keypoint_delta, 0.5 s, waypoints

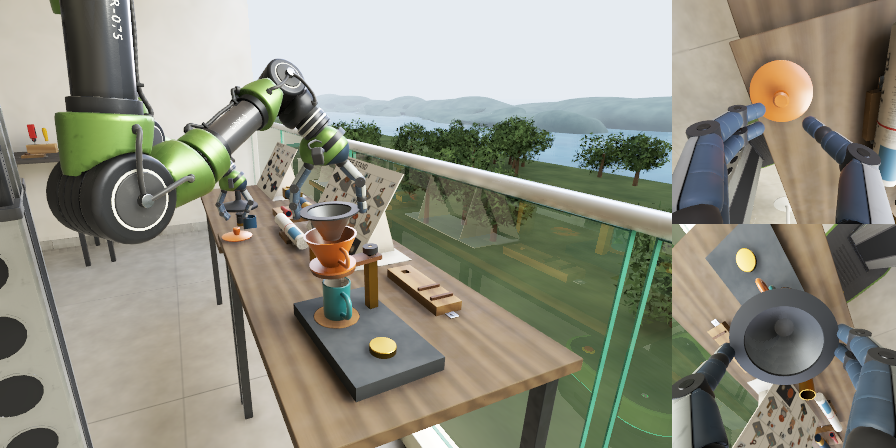R -15 205 723, 7 100 3, -100 7 3, 108, tips 0 -63 145, 12 62 147, -12 62 147. L -346 383 1278, 0 100 -1, 100 0 8, 41, tips 0 29 145, 12 -28 146, -12 -29 146. Base. Camera 471, 0 31 95, 100 1 0

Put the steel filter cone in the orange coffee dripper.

R500521500483502500512498499t500511502i500489502m500491501 L494508509497500502506500500t500500500i500499500m500500500 B501501500
